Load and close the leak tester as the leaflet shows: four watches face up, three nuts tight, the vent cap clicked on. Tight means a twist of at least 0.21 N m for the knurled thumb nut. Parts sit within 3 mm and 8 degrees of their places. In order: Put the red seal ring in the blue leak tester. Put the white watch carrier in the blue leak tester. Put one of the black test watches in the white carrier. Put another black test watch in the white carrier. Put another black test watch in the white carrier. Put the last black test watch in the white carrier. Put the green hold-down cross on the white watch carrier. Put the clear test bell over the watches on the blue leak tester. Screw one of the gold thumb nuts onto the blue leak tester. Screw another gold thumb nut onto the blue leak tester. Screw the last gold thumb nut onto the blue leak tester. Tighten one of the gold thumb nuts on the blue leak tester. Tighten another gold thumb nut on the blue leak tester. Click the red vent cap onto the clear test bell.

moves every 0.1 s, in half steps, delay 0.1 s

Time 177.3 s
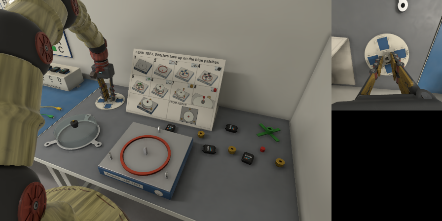C538 R423646471500600499403500524024e433522381

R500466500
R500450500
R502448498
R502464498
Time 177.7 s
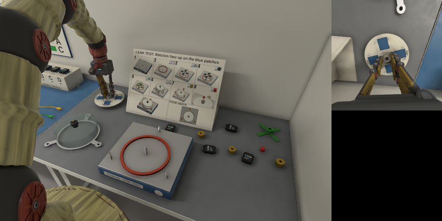C538 R422640471500600499403500524026e433519380

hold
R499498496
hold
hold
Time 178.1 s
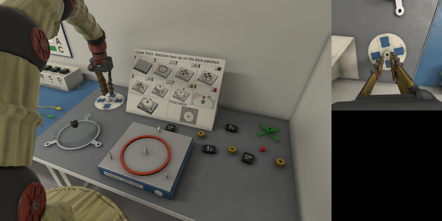C538 R422637471500600499403500524021e433517379

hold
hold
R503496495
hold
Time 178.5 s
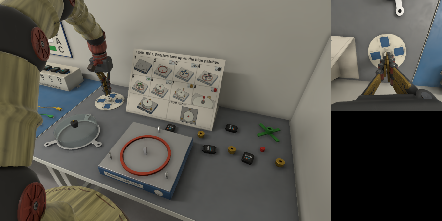C538 R422637471500600499403500524000e433516379

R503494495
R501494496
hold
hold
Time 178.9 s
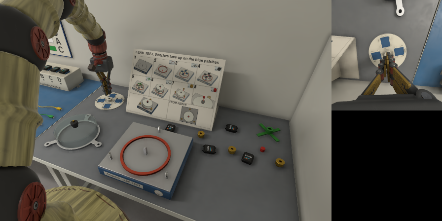C538 R423637471500600499403500524000e433516379

R501496496500500500540
hold
hold
hold
hold
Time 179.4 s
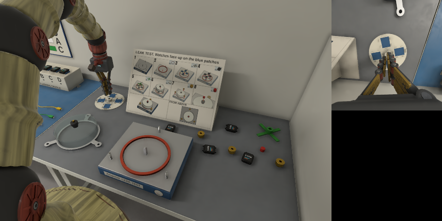C538 R423637471500600499403500524005e433516379

R500496498
hold
hold
hold
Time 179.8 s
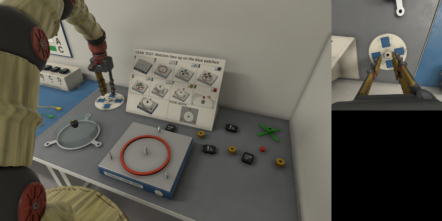C538 R423637471500600499403500524039e433516379

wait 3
R497510496
R493526495
R493534493
R497528494
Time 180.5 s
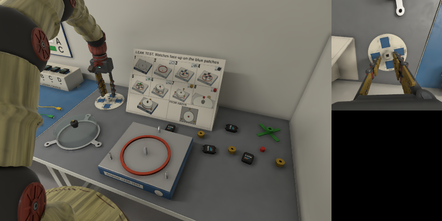C538 R422640471500600499403500524040e433518379

R499520496
R501512496
R499504496
hold
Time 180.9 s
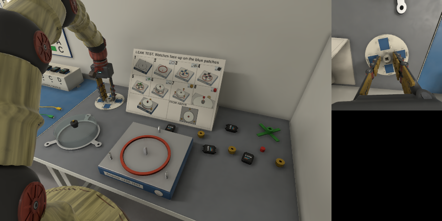C538 R422645470500600499403500524040e432521380

R499496496
R501496496500500500460
hold
hold
hold
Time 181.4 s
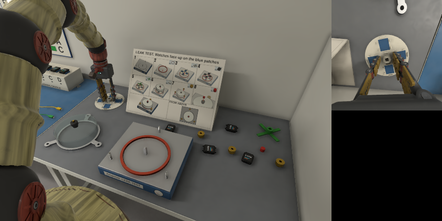C538 R422646470500600499403500524040e432521380

hold
hold
hold
hold
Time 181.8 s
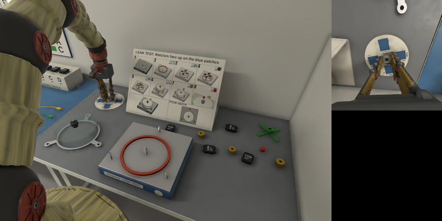C538 R422646470500600499403500524025e432521380

hold
hold
R500492498
R500480498
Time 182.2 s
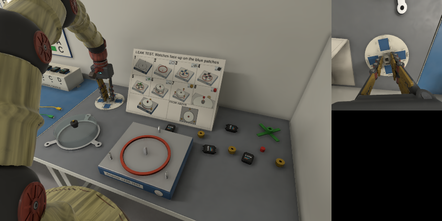C538 R422646470500600499403500524025e432521380

R500464500
R502452498
R501450496
R501466494
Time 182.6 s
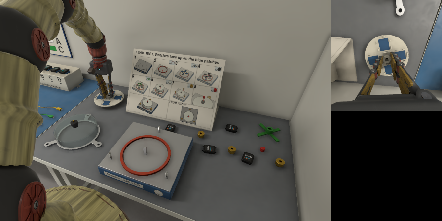C538 R422639470500600499403500524025e432518379

hold
R501498496500500500500
hold
hold
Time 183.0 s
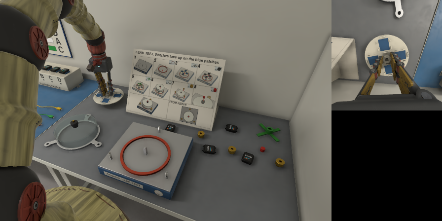C538 R422637470500600499403500524025e433516378

R494482471500502500500
R490472443500504500500
R490464415502506500500
R496464400500506500500
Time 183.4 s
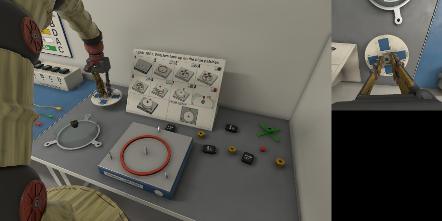C538 R421634463500600500403500526025e432510375

R503464391498506500500
R511464387498508500500
R520466386498508500500
R533468386498508500500
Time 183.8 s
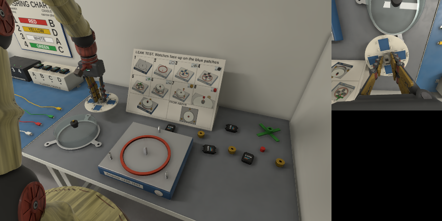C538 R421628442500600501405499530025e433492362

R546472393496508501500
R557476399496510501500
R566480408496508501500
R573480415498508498500
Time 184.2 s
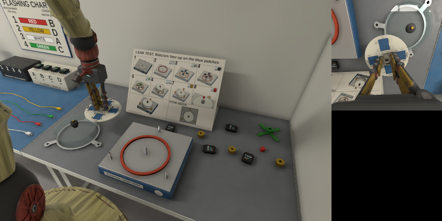C538 R431623421499600500407499536025e437479348

R577480417498508498500
R579478416500508498500
R579480416498508498500
R577484417498508498500
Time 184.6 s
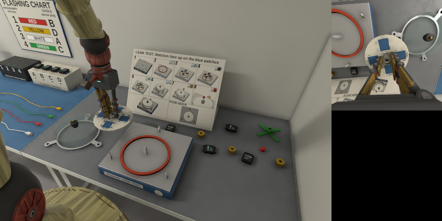C538 R446620404499600500409499541025e444471337

R575484415498508498500
R576484411500508498500
R580486408500508498500
R580490410498508500500
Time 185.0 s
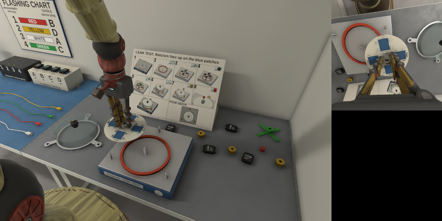C538 R461618387499600500411499546025e451465325

R577498418498508498500
R567508432498508498500
R546524455
R527534478e523512531
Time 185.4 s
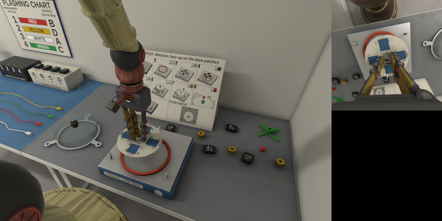C538 R474618373499600500414499550025e456462315

R513526492
hold
hold
hold
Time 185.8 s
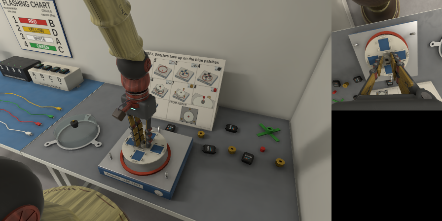C538 R478624370499600499414500551025e459464319

hold
hold
hold
R500498502
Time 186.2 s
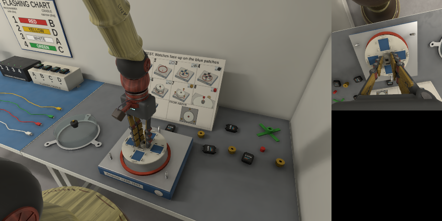C538 R478623370500600499414500551025e459464319

R500498502
hold
hold
hold
R501510494
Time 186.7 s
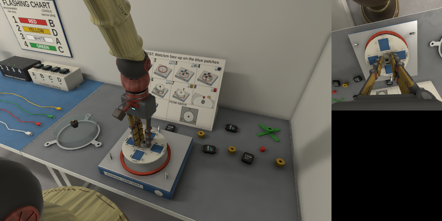C538 R478623371500600499414500551025e459464320

R503524492
R503534492
R501532496
R501530496
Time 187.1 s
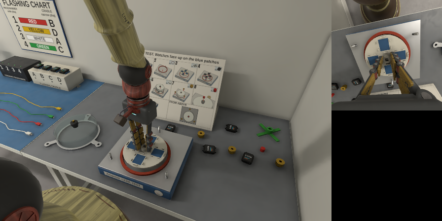C538 R478629370499600499414500551025e461467323

R502528498
R502516498
hold
hold
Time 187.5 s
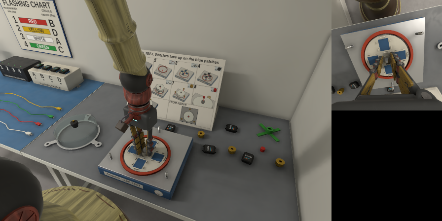C538 R478634370499600499414500551025e462470327

R501500496500500500514
R501500496500500500513
hold
hold
hold
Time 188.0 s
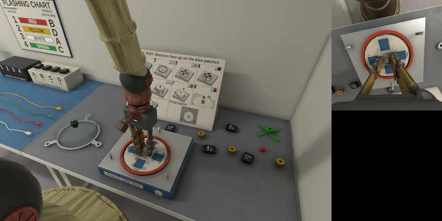C538 R478634370499600499414500551028e463470327

hold
hold
hold
R500484498
R502458498
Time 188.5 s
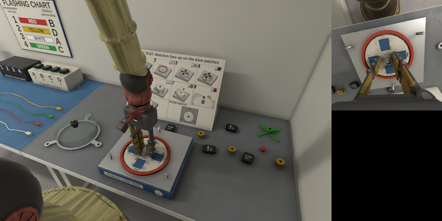C538 R478634370500600499414500551037e463470327

R518434499502502500516
R546428498
R576446497
R601472502
